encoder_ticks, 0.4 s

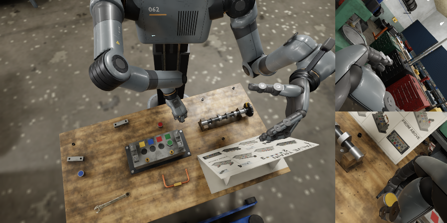R joints 91 15 -122 118 -159 62 -57, 305 33 909, 0 -1 -100, 85 53 0, 22, tips 17 25 124, 25 64 125, 6 64 125, -14 43 56. L joints 14 27 21 135 75 -70 79, 522 193 1411, 14 -99 -4, -99 -14 8, 96, tips 17 13 122, 29 -106 123, 6 -107 125, -18 -107 121. Torso joints 829. Base. Camera 720 -25 1819, -43 0 -90, 1 100 0
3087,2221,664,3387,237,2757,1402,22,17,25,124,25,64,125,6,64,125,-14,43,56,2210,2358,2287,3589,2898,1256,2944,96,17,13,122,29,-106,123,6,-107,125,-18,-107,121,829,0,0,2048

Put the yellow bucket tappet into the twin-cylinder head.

3182,2434,609,3449,220,2595,1361,7,19,39,120,24,55,122,6,59,123,-13,42,57,2212,2359,2287,3589,2898,1255,2946,96,17,13,122,29,-106,124,6,-107,125,-18,-107,121,828,0,0,2048
